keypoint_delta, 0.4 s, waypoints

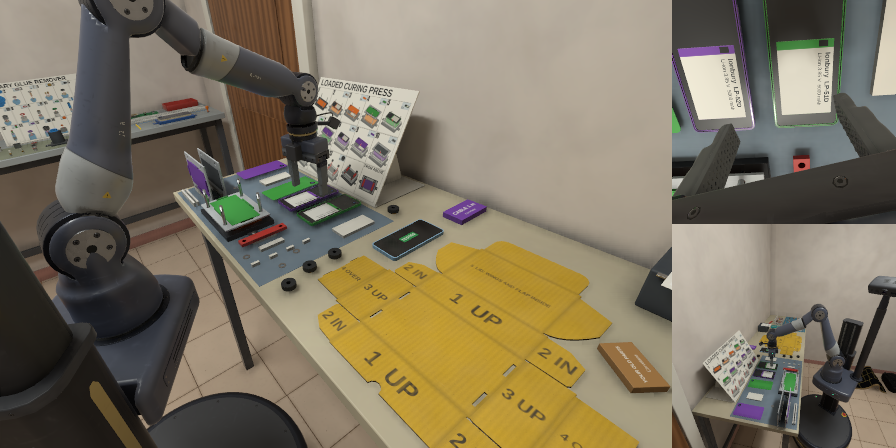R -93 361 799, 0 100 0, 76 0 -65, 84. Base. Camera 445, -4 51 86, 100 7 0

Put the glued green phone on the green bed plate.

R544526502517500516483500484 B500500500
